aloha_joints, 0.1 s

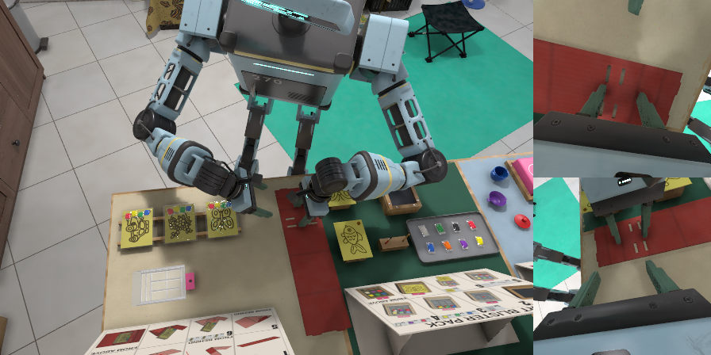R joints 84 20 -53 95 -91 84 -49, 468 24 66, -25 64 -73, 93 36 0, 80. L joints 83 39 -60 117 -113 92 -1, 460 133 17, 9 -22 -97, -93 -37 0, 55. Torso joints 366. Base. Camera 946 73 969, -52 -6 -85, -21 98 6
[1.455, 0.688, -1.047, 2.051, -1.973, 1.611, -0.016, 0.50, 1.457, 0.341, -0.927, 1.661, -1.590, 1.468, -0.855, 0.73, 0.366, 0.000, 0.000, 0.000]

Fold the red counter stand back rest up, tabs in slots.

[1.425, 0.685, -1.067, 2.143, -2.003, 1.627, 0.070, 0.51, 1.458, 0.341, -0.926, 1.661, -1.589, 1.468, -0.855, 0.73, 0.365, 0.000, 0.000, 0.000]
